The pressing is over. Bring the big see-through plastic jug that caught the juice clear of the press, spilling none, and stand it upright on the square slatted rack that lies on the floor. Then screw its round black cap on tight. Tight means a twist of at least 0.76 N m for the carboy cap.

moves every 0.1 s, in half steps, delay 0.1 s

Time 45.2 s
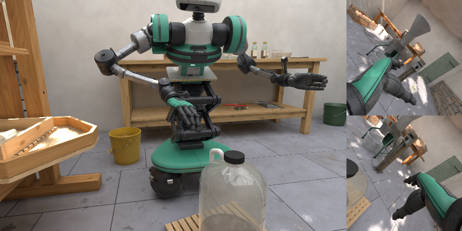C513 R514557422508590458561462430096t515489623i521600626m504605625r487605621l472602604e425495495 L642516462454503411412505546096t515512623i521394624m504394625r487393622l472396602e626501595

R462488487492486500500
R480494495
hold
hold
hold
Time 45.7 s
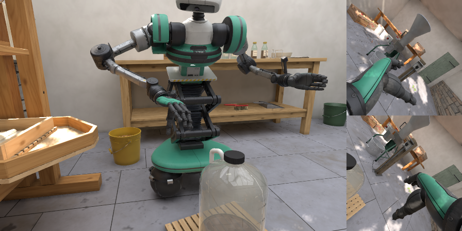C513 R507554420511588455567459438096t515489623i521600626m504605625r487605621l472602604e419488499 L642516462454503411412505546096t515512623i521394624m504394625r487393622l472396602e626501595

hold
hold
hold
hold
hold
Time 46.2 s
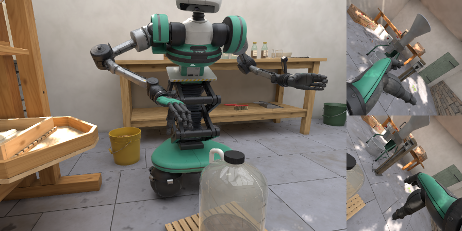C513 R507554420511588455567459438096t515489623i521600626m504605625r487605621l472602604e419488499 L642516462454503411412505546096t515512623i521394624m504394625r487393622l472396602e626501595

hold
hold
hold
hold
hold
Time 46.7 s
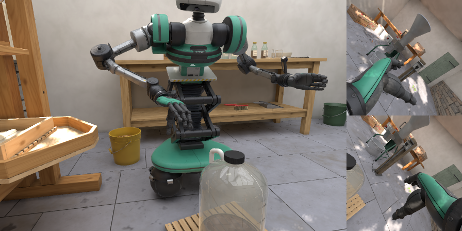C513 R507554420511588455567459438096t515489623i521600626m504605625r487605621l472602604e419488499 L642516462454503411412505546096t515512623i521394624m504394625r487393622l472396602e626501595

hold
hold
hold
hold
hold
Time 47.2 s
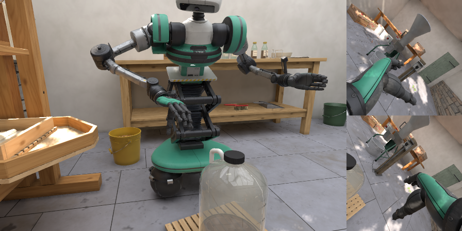C513 R507554420511588455567459438096t515489623i521600626m504605625r487605621l472602604e419488499 L642516462454503411412505546096t515512623i521394624m504394625r487393622l472396602e626501595

done
